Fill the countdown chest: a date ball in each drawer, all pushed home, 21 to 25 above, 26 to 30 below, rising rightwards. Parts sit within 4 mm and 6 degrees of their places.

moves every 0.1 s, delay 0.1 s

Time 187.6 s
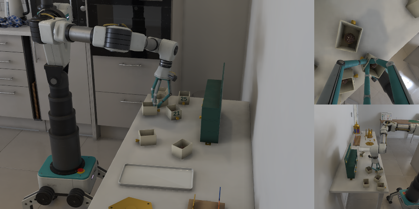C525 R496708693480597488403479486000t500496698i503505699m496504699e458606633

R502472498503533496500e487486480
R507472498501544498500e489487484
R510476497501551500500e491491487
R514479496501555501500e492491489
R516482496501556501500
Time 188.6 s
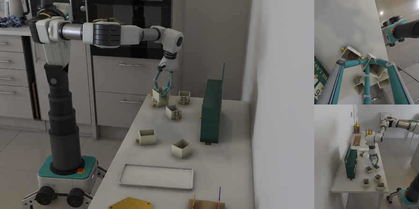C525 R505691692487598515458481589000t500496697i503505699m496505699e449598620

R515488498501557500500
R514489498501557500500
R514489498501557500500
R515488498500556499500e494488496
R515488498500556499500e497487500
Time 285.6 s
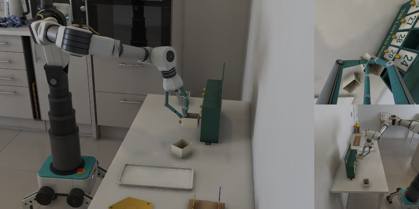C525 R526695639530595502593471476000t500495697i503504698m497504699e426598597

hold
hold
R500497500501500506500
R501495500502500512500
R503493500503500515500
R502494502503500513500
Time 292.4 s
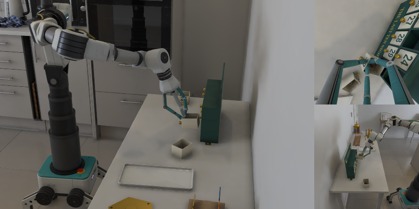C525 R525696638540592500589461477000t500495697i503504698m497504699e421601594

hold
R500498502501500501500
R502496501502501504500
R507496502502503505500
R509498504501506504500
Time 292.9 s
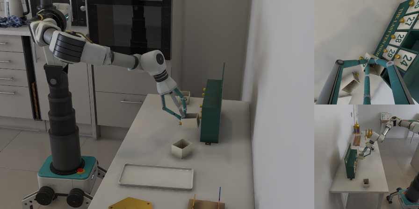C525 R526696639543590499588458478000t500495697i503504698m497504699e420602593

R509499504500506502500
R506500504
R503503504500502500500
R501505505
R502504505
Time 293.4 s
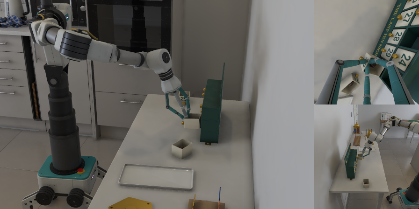C525 R529697640540592498588461472000t500495697i503504698m497504699e425601596

R503500503500500501500
R506495498501499507500e512490509
R510491494503496512500
R515489491503492511500
R516491490502489507500
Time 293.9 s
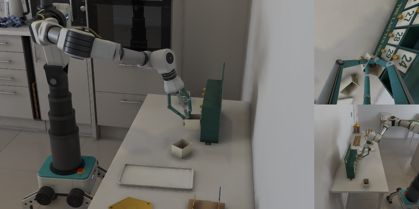C525 R530697640534594499590467472000t500495697i503504698m497504699e429600599

R511494493501491503500
R506497496
hold
hold
R499498501
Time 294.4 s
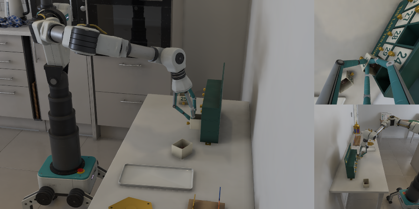C525 R535696637528596504594473481000t500495697i503504698m497504699e432598602

hold
R504498500
R515498497
R519498496
R514498498
hold
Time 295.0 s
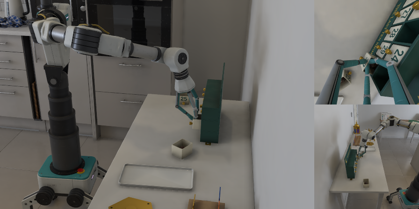C525 R538695636528596504594473481000t500495697i503504698m497504699e434599604

hold
hold
hold
Rt500486500i504500501m496500501
Rt500489499
Rt500489498
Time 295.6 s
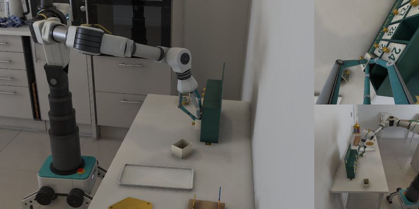C525 R540695636528596504594473481000t500493696i504503699m496503699e435599604

Rt500490500
Rt500494502m499501500
Rt500498504
hold
Rt500502501
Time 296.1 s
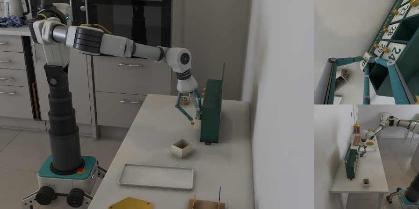C525 R540695636528596504594473481012t500478698i507504699m493504699e435599604

Rt500501500
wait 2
R500493501
R500486501
R499481501498500501500e501491502
R497480501496501501500t500499500e501489503
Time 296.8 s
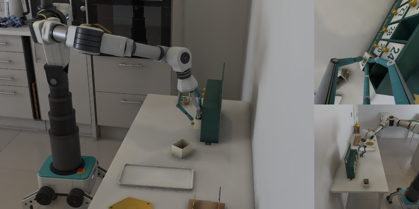C525 R540694636528596504594473481012t500479699i507504699m493504699e435599604

R491485503493501498500t500499501e494490497
R484493504492501493500e487495490
R480500504492500489500
R481506504493500486500
R486511504494500483500
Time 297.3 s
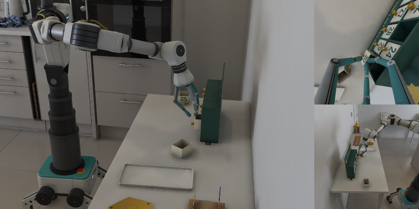C525 R537689635533594495593466483012t500478700i507504699m493504699e432595602

R491515504495500482500
R496516503497500482500
R502514502497499483500
R510510500498499488500
R517505499499499493500
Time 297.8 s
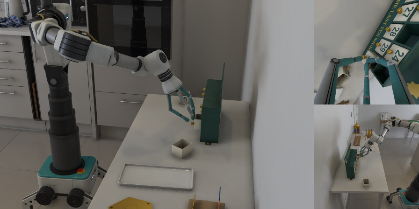C525 R535695636555583489582444486012t500478700i507504699m493504699e424603595

R521501497e510504506
R520500498500500498500e513501508
R514499498
hold
R497498501
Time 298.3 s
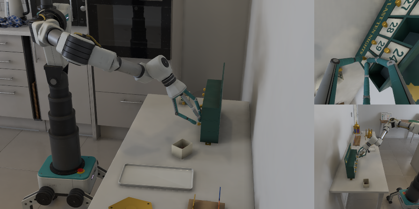C525 R543696635560579489578439486012t500478700i507504699m493504699e427605597

R492498502i501503501m499503501
R491498502i501503501m499504501
Ri501501501m499501501
Ri500499500m500499500
R499499502
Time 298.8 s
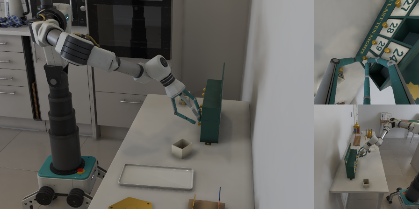C525 R541696635561579489578438486015t500478700i508505700m492506700e426606596

hold
hold
R489498506500498501500t500505500i504503500m496502500
R480497512501494503500
R476495528502486507500t500505500e488497493
R479494543503477510500t500504500
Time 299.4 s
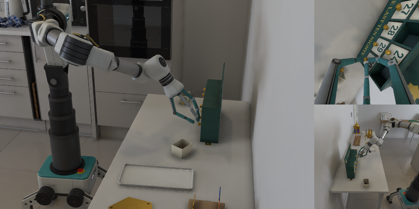C525 R539696636560580491579440488015t500482700i511507700m489506700e424606595

R489493557503468514500
R497493565502462516500t500501500
R504490568501459517500
R507490568499457516500
R508490569498455515500
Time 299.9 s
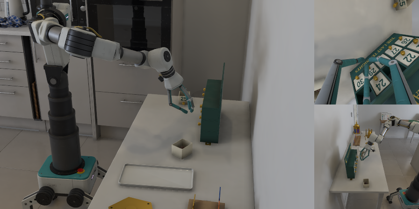C525 R533695659542589515586456523015t500486700i512507700m488507700e430599600

R507492571497454513500
R507492573496454511500e552502560
R506492575495454509500e550505566
R506492577495455507500e547508572
R505496577496458505500e542516573
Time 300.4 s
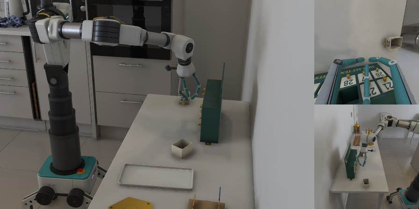C525 R535692688510596527560472575015t500486700i512507700m488507700e451596623

R504502572497463503500e534517570
R503511563498469502500
R501519544499479501500
R500524526
R499518511500495499500
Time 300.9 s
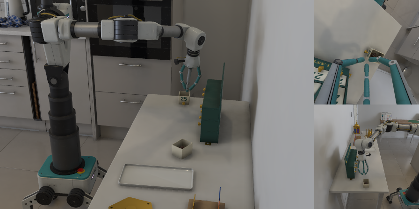C525 R535694716492597523517478596015t500486700i512507700m488507700e465602651

R499509504
hold
hold
hold
R495503504500501500500
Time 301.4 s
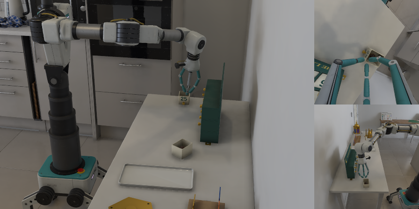C525 R535699719491597523513478597015t500486700i512507700m488507700e466606654

R490507506
R486510508500501499500
R486512507e499502495
R489513506500501499500
R493514505
